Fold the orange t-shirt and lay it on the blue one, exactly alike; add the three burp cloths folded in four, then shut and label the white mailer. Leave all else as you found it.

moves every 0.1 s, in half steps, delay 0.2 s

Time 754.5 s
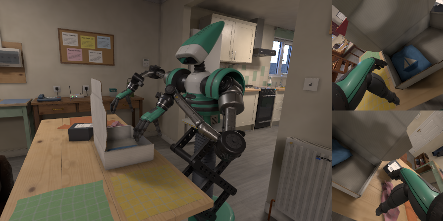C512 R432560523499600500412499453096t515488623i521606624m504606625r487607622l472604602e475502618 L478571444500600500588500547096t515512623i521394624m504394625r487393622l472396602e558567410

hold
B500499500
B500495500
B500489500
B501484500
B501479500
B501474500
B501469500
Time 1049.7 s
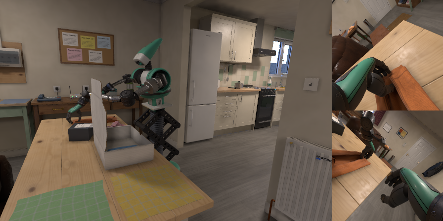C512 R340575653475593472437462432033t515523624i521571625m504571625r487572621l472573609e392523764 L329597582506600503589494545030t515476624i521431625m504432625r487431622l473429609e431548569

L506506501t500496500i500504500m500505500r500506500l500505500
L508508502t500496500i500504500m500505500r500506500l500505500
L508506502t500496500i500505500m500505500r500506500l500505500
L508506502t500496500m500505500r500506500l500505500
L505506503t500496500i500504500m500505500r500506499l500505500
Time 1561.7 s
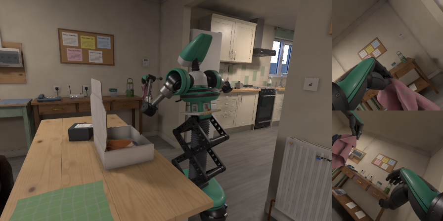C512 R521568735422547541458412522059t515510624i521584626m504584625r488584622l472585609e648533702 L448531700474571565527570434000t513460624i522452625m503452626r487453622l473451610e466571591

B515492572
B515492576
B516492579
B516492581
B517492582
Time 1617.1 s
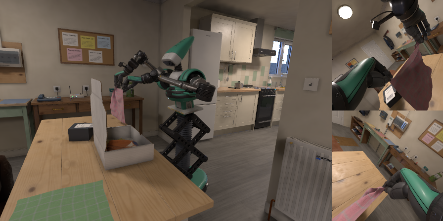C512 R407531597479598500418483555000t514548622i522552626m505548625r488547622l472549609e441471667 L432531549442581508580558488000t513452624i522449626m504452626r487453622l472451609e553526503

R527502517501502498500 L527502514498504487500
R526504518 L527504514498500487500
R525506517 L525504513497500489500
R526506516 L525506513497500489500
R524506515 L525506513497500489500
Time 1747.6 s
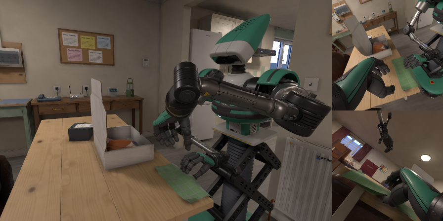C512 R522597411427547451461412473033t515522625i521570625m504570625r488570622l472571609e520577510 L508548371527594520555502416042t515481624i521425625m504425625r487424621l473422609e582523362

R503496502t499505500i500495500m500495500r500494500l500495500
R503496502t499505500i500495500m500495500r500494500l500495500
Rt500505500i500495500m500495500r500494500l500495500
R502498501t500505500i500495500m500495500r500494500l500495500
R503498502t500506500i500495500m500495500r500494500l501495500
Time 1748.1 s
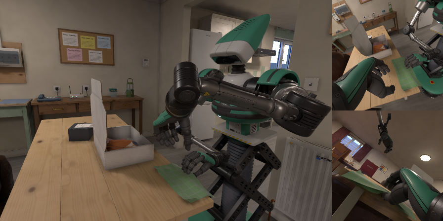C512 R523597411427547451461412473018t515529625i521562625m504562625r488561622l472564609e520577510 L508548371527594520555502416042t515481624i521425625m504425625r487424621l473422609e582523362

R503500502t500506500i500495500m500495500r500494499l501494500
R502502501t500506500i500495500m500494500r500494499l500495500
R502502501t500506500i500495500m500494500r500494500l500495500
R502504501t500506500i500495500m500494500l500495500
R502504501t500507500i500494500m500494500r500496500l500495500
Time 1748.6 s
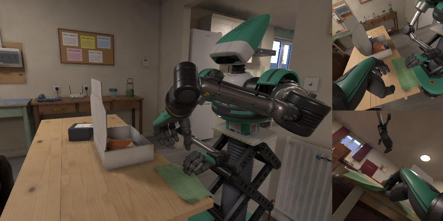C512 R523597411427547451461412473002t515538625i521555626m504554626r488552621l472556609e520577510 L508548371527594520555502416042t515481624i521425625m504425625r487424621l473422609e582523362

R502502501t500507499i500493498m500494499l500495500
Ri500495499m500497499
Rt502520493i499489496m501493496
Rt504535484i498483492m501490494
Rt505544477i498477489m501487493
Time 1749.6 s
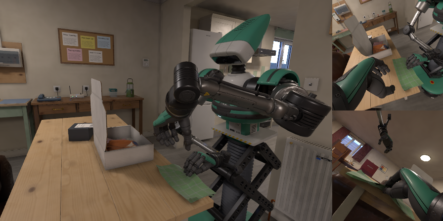C512 R523597411427547451461412473000t516542625i521553627m507550627r488547621l472549609e520578511 L508548371527594520555502416042t515481624i521425625m504425625r487424621l473422609e582523362

hold
hold
R498490499
R497482498501500498500
R495476497502500497500
R492472498502502497500
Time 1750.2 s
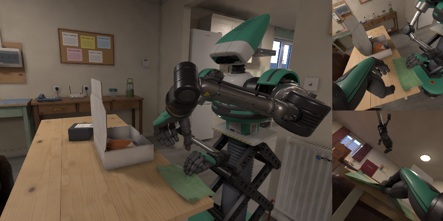C512 R523596411427547451461412473000t516542625i522553627m506550627r488547621l472549609e520578511 L508548371527594520555502416042t515481624i521425625m504425625r487424621l473422609e582523362

R492470498
R491470495501502498500e488490493
R491468495503502495500
R492466493504500493500
R490464494505500491500
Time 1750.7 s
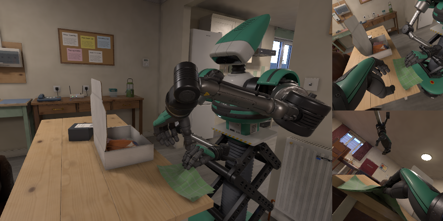C512 R521589410428550453458414472000t516542625i522553627m506550627r488547621l472549609e518576510 L508548371527594520555502416042t515481624i521425625m504425625r487424621l473422609e582523362

R490464494505502491500
R488462493505502491500
R488460493505502491500e489488491
R488460493505502491500e488486488
R486458492505502491500
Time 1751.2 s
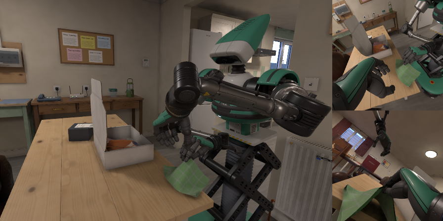C512 R518580409431558456451418469000t516542625i522553627m506550627r488547621l472549609e515574509 L508548371527594520555502416042t515481624i521425625m504425625r487424621l473422609e582523362

R485454491505502491500
R483452490505502491500
R483452490505502491500
R485454491505504491500
R486460492505504491500e495486478
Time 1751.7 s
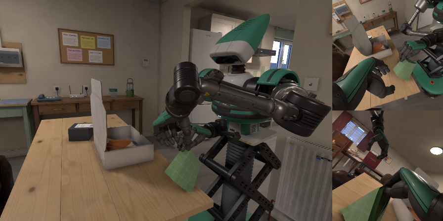C512 R514567406436566460443425466000t516542625i522553627m506550627r488547621l472549609e513571506 L508548371527594520555502416042t515481624i521425625m504425625r487424621l473422609e582523362

R490468494504502493500
R493480496498502503500
R496492500491500515500
R497496501488500521500
R497498501487500522500
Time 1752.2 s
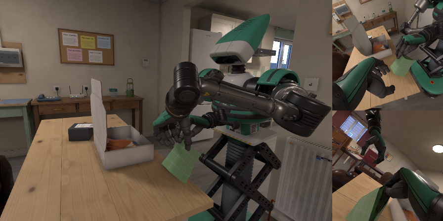C512 R511559405437568463441427466000t516542625i522553627m506550627r488547621l472549609e512568501 L508548371527594520555502416042t515481624i521425625m504425625r487424621l473422609e582523362

R500498500487500522500
R500498500488500521500
R498498499489500519500e492492502
R498500499489500519500
R500502500490500517500
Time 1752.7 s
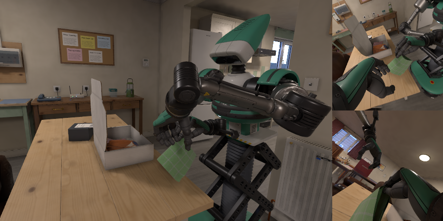C512 R510558404425550456457413475000t516542625i522553627m506550627r488547621l472549609e511568504 L508548371527594520555502416042t515481624i521425625m504425625r487424621l473422609e582523362

R500502500490500517500
R500500500491500515500
R500500500491500515500
R500500500492500514500
R502502501493500512500
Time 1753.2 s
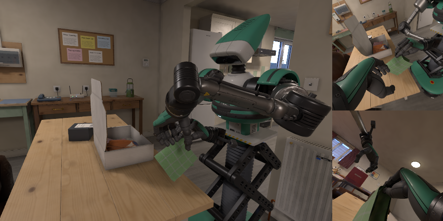C512 R510558404418533452472405484000t516542625i522553627m506550627r488547621l472549609e510567504 L508548371527594520555502416042t515481624i521425625m504425625r487424621l473422609e582523362

R502500501496500507500
hold
hold
hold
hold
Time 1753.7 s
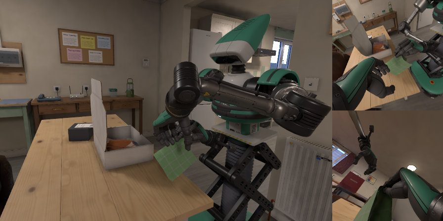C512 R510558404416524451479403488000t516542626i522553626m506550626r488547621l472549609e509566504 L508548371527594520555502416042t515481624i521425625m504425625r487424621l473422609e582523362

hold
hold
hold
hold
L494500510501502498500
L489500522
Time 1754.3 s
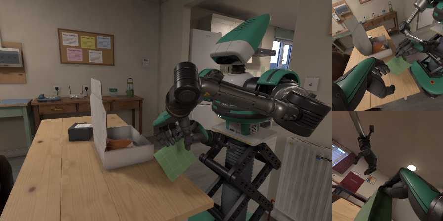C512 R510558404416525451479403488000t516542626i522553626m506550626r488547621l472549609e510566504 L508548371527594520555502416042t515481624i521425625m504425625r487424621l473422609e582523362

L485500528501502498500
L483500532501504498500
L482500534502504497500
L481500535502504497500
L479502539501504498500
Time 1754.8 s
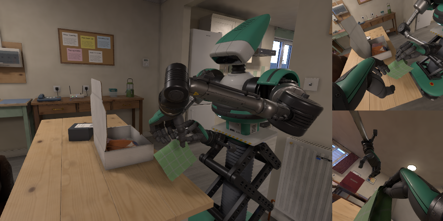C512 R510558404416525451479403488000t516542626i522553626m506550626r488547621l472549609e510566504 L504549377530593520552502415042t515481624i521425625m504425625r487424621l473422609e579524364

L478502540
L478504545500502500500
L475508548e482500510
L476512547
L480514541
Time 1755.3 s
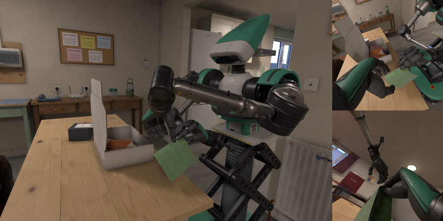C512 R510558404416525451479403488000t516542626i522553626m506550626r488547621l472549609e510566504 L499550388532593520550502413042t515481624i521425625m504425625r487424621l473422609e573525367

L487520529
L495524520
L502534513
L506542509
L506540506
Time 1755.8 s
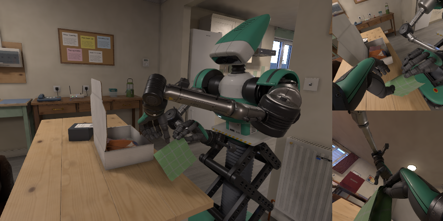C512 R510558404416525451479403488000t516542626i522553626m506550626r488547621l472549609e509567504 L495555397532593520550502413042t515481624i521425625m504425625r487424621l473422609e570527369

L507534504
L507530504
L509526505
L505514503
hold
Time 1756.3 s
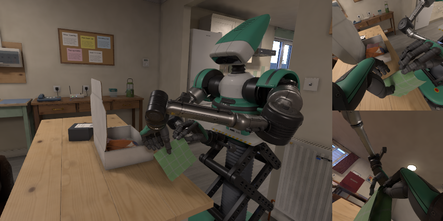C512 R510558404416525451479403488000t516542626i522553626m506550626r488547621l472549609e509567504 L496565399532593520550502413042t515481624i521425625m504425625r487424621l473422609e572532368

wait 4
L500498500
hold
hold
hold
Lt500495500i500504500m500504500r500505500l500505500
hold
Li500504500m500504500
Lt500496500i500504500m500504500r500504500l500505500
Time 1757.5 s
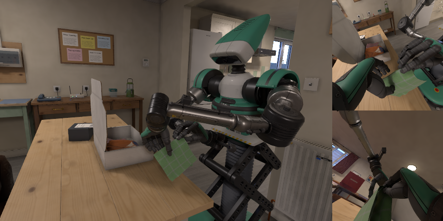C512 R510558404416525451479403488000t516542626i522553626m506550626r488547621l472549609e509567504 L497566399532593520550502413040t515481624i521425625m504426625r487425621l473423609e573533368

Li500504500m500504500r500504500l500505500
Lt500497500i500504500m500504500r500504500
Lt500497500i500504500m500504500r500504500l500505500
Lt500497500i500504500m500504500r500504500l500505500
Lt500497500i500504500m500504500r500504500l500505500
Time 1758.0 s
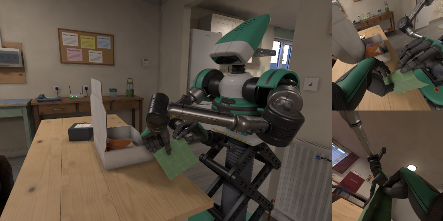C512 R510558404416525451479403488000t516542626i522553626m506550626r488547621l472549609e509567504 L497566399532593520550502413027t515475624i521432625m504433625r487432621l473431609e573533368

Lt500497500i500504500m500504500r500504500l500505500
Lt500496500i500504500m500504500r500504500l500505500
Li500504500m500504500r500504500l500505500
Lt499496500i500504500m500505500r500504500l500505500
Lt499496500i500504500m500505500r500504500l500505500
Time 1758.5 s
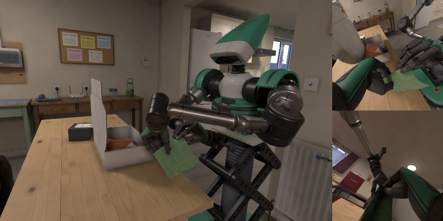C512 R510558404416525451479403488000t516542626i522553626m506550626r488547621l472549609e509567504 L497566399532593520550502413017t516471624i521438625m504439625r487438621l473439609e573533368

Lt500496500i500504500m500505500r500504500l500505500
Lt500496500i500504500m500505500r500505500l500505500
Lt500496500i500504500m500505500r500505500l500505500
Lt500496500i500505500m500505500r500505500l500505500
Lt500495500i500505500m500505500r500505500
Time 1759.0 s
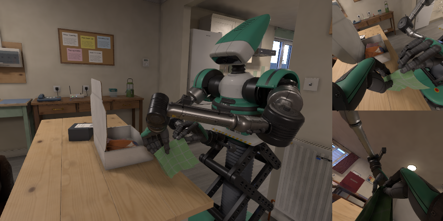C512 R510558404416525451479403488000t516542626i522553626m506550626r488547621l472549609e509567504 L497566399532593520550502413005t515465624i521444625m504446625r487444621l472446609e573533368

Lt500494500i500505500m500505500r500505500
Lt500493500i500506499r500504500
Lt500489497m500504498
Lt502473489i498514494m501509495
Lt504460480i497521490m501513493
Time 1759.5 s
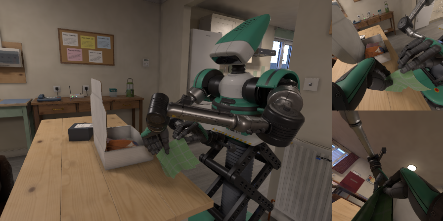C512 R510558404416525451479403488000t516542626i522553626m506550626r488547621l472549609e509567504 L497566399532593520550502413001t515465626i521448626m504450627r487452622l472451609e573533368

Lt505457477i498524489m501514493
hold
L501498498m500514492
hold
hold
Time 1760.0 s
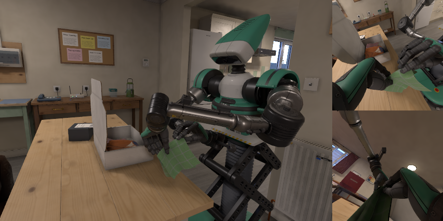C512 R510558404416525451479403488000t516542626i522553626m506550626r488547621l472549609e509567504 L497566399532593520550502413000t515464626i521449626m505450627r487452622l472451609e573533368

Li498523489
hold
hold
hold
hold
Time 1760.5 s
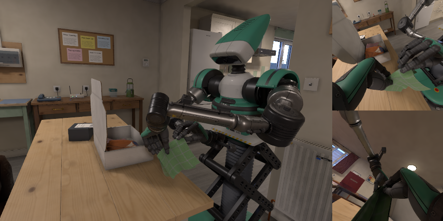C512 R510558404416525451479403488000t516542626i522553626m506550626r488547621l472549609e509567504 L497566399532593520550502413000t515464626i521449626m505450627r487452622l472451609e573533368

hold
hold
hold
hold
hold
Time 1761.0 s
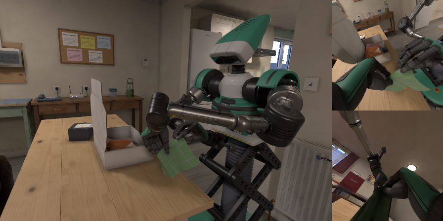C512 R510558404416525451479403488000t516542626i522553626m506550626r488547621l472549609e509567504 L497566399532593520550502413000t515464626i521449626m505450627r487452622l472451609e573533368

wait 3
Rt504536481i497478490m499489494r500502500l500502500
Rt501518491i498491495m499499496r499508501l499506500
Rt500497498i499507500m499511500r500512501l499513501
Rt499488499i499509499m500515501r500516501l500513500
Rt500486500i500511499m500513500r500510500 L501500498
Rm500506499r500506499l501506499
Rt500496500i500503500m500501499l501504500
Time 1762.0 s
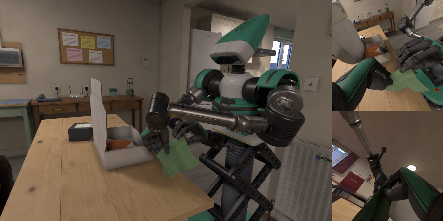C512 R510558404416525451479403488003t515540624i521558626m504559626r487558622l471560610e509567504 L497566399532593520550502413000t515464626i521449626m505450627r487452622l472451609e573533368

hold
Rt500501500m500499500l500501500
hold
hold
hold
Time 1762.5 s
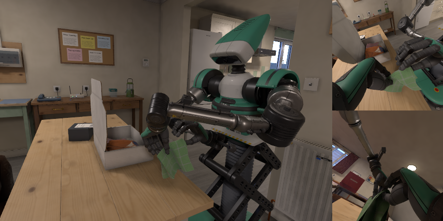C512 R510558404416525451479403488020t515529624i521564625m504564625r487564621l473566609e509567504 L497566398532593520550502413000t515464626i521449626m505450627r487452622l472451609e573533368

R502500501
hold
R505500503
R509500508e497496501
R513498510e501500503
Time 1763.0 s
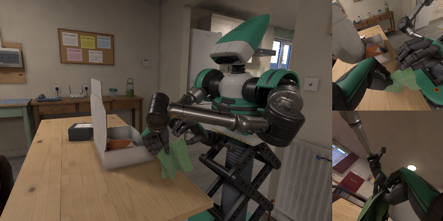C512 R510558404416525451479403488019t515530624i521564625m504564625r487564621l472566609e509567504 L497566398532593520550502413000t515464626i521449626m505450627r487452622l472451609e573533368

R516498512e508510507
R519500514e513516510
R521498515e513518510
R523498516e513516510
R525500517e514518511
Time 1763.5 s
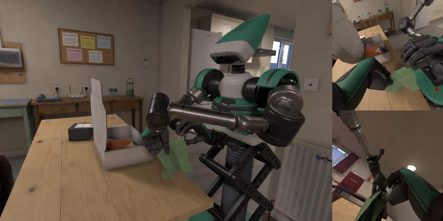C512 R514558407416525451478403488019t515530624i521564625m504564625r487564621l472566609e511568505 L497566398532593520550502413000t515464626i521449626m505450627r487452622l472451609e573533368

R519500514e514516511
R510500506
hold
R500500500
hold
